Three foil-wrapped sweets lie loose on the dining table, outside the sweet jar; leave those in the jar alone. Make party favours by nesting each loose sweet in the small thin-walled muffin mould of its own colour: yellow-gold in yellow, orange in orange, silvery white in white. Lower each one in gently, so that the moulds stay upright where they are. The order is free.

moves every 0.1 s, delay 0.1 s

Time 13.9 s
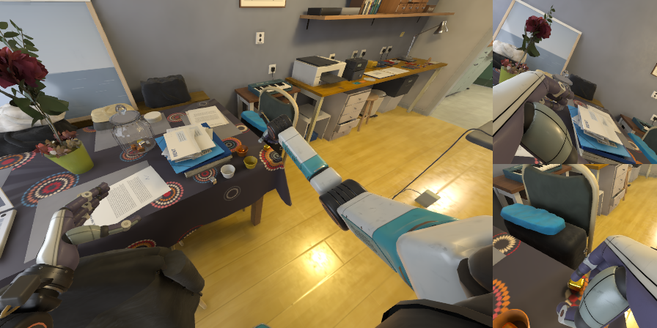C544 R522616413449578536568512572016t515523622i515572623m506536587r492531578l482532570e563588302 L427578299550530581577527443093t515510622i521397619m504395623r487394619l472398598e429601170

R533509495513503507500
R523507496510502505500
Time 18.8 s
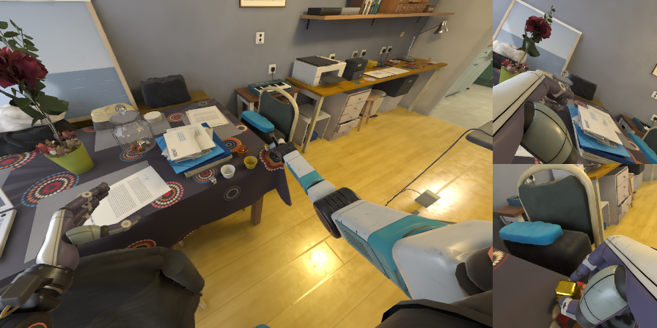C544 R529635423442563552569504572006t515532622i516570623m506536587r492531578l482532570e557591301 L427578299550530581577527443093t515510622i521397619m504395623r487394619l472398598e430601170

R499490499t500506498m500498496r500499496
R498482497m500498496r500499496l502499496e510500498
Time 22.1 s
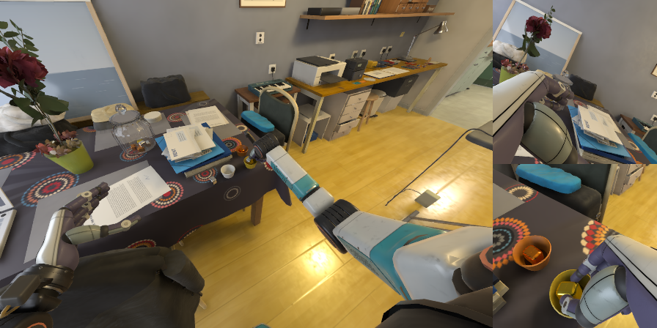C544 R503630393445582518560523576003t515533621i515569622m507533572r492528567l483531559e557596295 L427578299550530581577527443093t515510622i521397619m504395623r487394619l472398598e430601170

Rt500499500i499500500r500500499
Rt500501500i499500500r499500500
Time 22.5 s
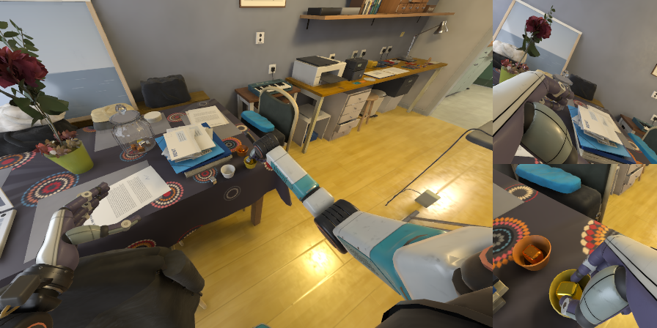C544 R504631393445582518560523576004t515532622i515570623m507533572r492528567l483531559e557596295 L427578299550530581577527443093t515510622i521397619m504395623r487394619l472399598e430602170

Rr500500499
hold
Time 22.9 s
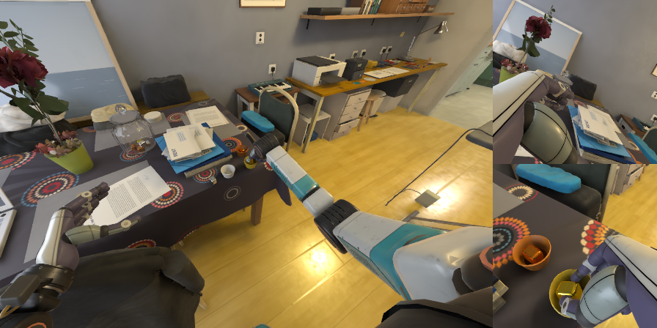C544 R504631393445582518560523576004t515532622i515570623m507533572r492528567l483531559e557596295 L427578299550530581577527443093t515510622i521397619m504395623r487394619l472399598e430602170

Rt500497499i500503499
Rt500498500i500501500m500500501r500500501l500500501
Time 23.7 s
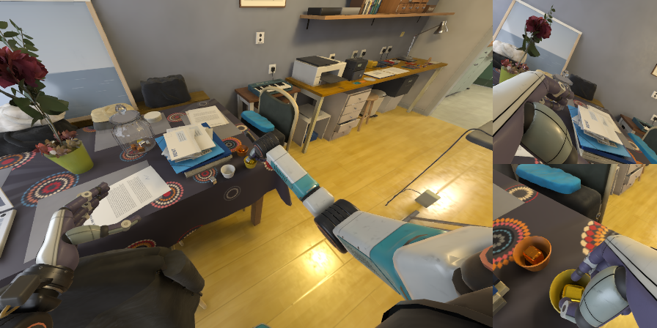C544 R504629393445582518560523576008t515529621i515572622m507532573r492528568l483531560e557596295 L427578299550530581577527443093t515510622i521397619m504395623r487394619l472399598e430601170

R489468484503502500500t500495501m500502506r499502505
R480472471506504501500t500495500m500501505r499501506l499501508e499509488
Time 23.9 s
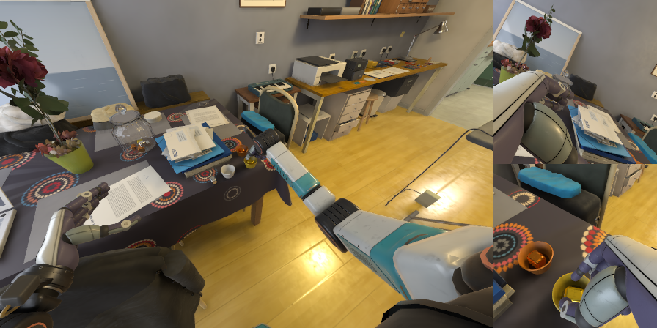C544 R502623392445582519560523576009t515529621i515573623m507533573r492528568l483531560e557596295 L427578299550530581577527443093t515510622i521397619m504395623r487394619l472399598e430601170

R472482460509505501500t500496500i500499500m500500508r499502507l500501508
R468494455510506501500m500501507l499502507
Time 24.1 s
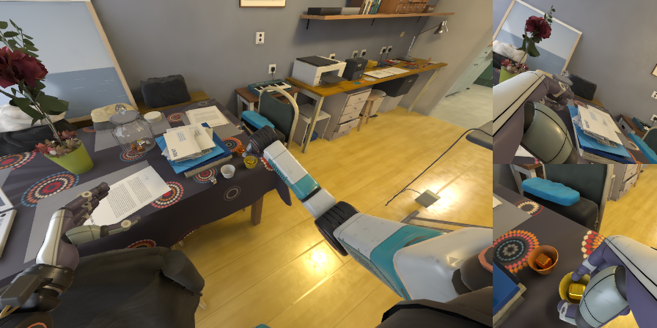C544 R499617387446580524563520576014t515525622i515574623m507534578r492530572l483531562e557597292 L427578299550530581577527443093t515510622i521397619m504395623r487394619l472399598e430602170

R467502454510506501500i500498500l500501505
R467508454511506501500m500501503r500501501e485518465
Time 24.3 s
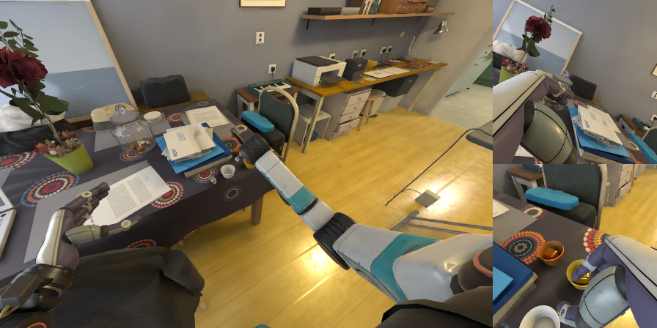C544 R492615377446578533566514574015t515524622i515573623m507534582r491530577l482531568e555602286 L427578299550530581577527443093t515510622i521397619m504395623r487394619l472398598e429601170

R469510456511506501500m499501502e485516466
R473510462511506501500m499501502e488512473
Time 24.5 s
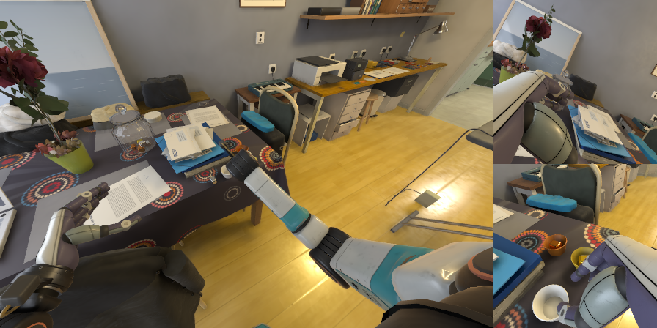C544 R485616368448575541569509572015t515523622i515572623m507535585r491531578l482532570e552606278 L427578299550530581577527443093t515510622i521397619m504395623r487394619l472399598e430601170

R478509469510506500500e494506486
R485506479508505500500m500501501e499501496
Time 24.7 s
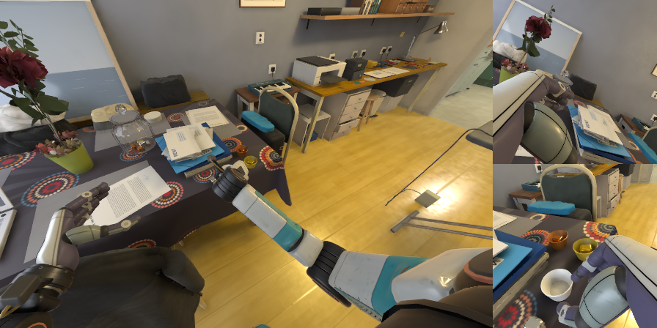C544 R479618359449570550572503569015t515523622i515572623m506535586r491531579l482532570e549609272 L427578299550530581577527443093t515510622i521397619m504395623r487394619l472399598e430602170

R491504487505503501500e500500499
R495502493
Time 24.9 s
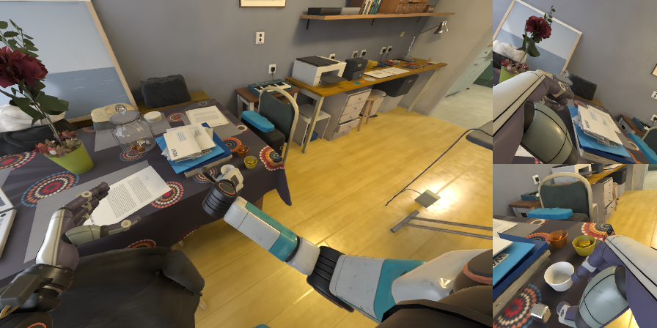C544 R475619354452567556575499566015t515523622i515572623m506536586r491531579l482532570e548609271 L427578299550530581577528443093t515510622i521397619m504395623r487394619l472398598e430602170

hold
R500500500500500500500
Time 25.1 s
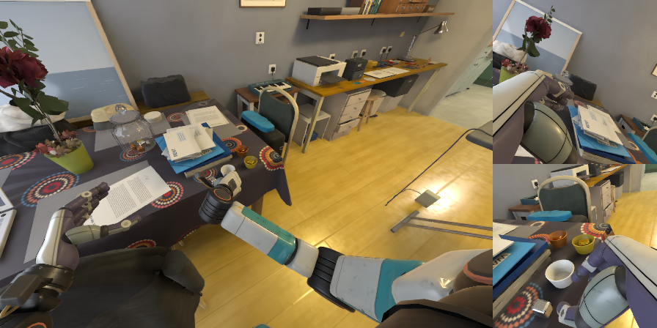C544 R474620353452566558576498565016t515523622i515572623m506536587r491531579l482532570e548609271 L427578299550530581577528443093t515510622i521397619m504395623r487394619l472399598e430601170

hold
R500500501
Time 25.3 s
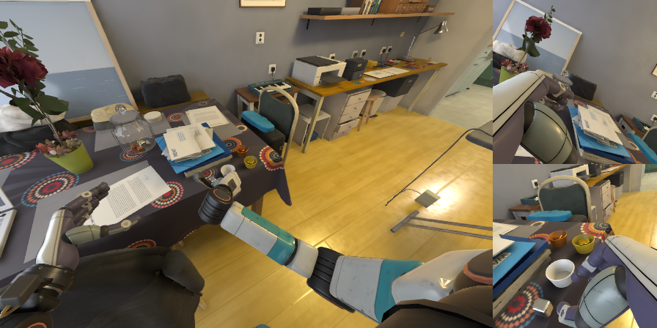C544 R474620353452566558576498565016t515523622i515572623m506536587r491531579l482532570e548609271 L427578299550530581577527443093t515510622i521397619m504395623r487394619l472399598e430601170

R496503504t500497500i500503500
R492507508499500501500e497496513
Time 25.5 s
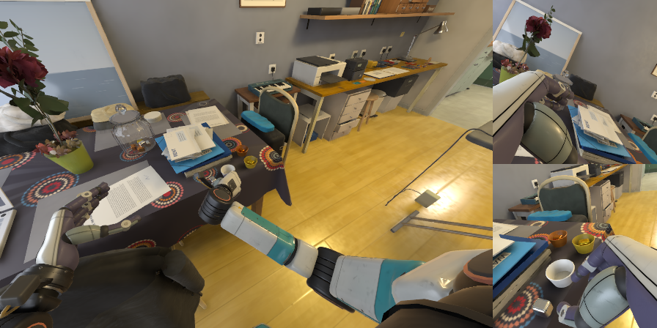C544 R474620353452566558576498565016t515523622i515572623m506536587r491531579l482532570e548609271 L427578299550530581577527443093t515510622i521397619m504395623r487394619l472398598e430601170

R488513514498500502500e495493520
R486518518498500502500e489493516
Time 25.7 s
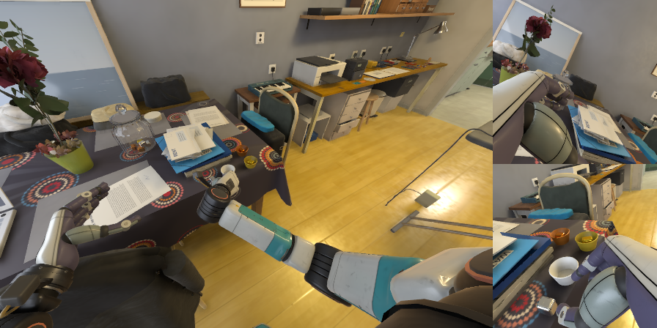C544 R472622355451566558576499565019t515521622i515574623m506536587r491531579l482532570e547608273 L427578299550530581577527443093t515510622i521397619m504395623r487394619l472399598e430601170

R485519516498500503500e486496509
R487518513498500503500e486497506
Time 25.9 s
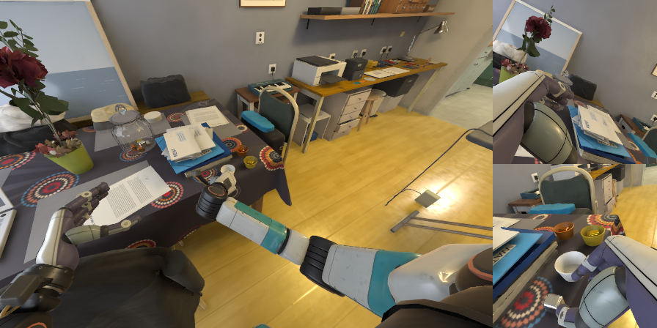C544 R468627359450566557576502565020t515521622i515574623m506536587r491531579l482532570e545607277 L427578299549530582577527443093t515510622i521397619m504395623r487394619l472399598e430602170

R490516510e489498505
R493513508
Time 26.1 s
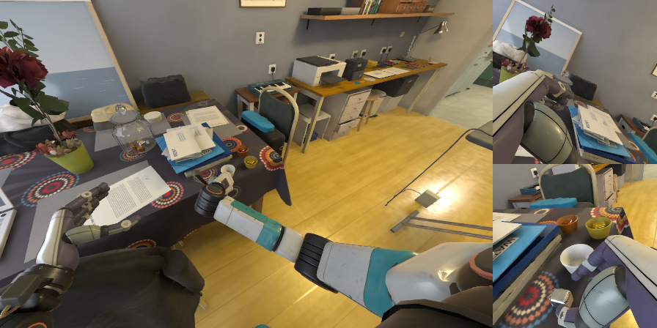C544 R465631362449565556576504565020t515521622i515574623m506536587r491531579l482532570e542606278 L427578299549530581577527443093t515510622i521397619m504395623r487394619l472399598e430602170

R496509505
R497506503
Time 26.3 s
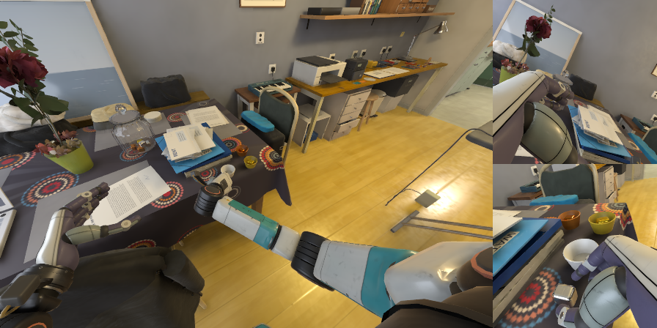C544 R464633364449565556576504565020t515521622i515574623m506536587r491532579l482532570e540606279 L427578299550530581577527443093t515510622i521397619m504395623r487394619l472399598e430602170

hold
hold
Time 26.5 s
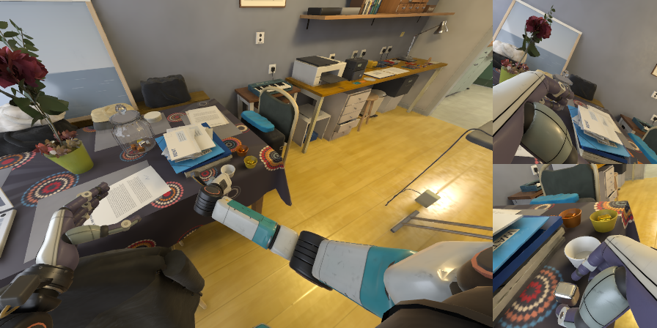C544 R463635364449565556576504565020t515521622i515574623m506536587r491531579l482532570e539606279 L427578299550530581577527443093t515510622i521397619m504395623r487394619l472399598e430602170

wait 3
R501500500
hold
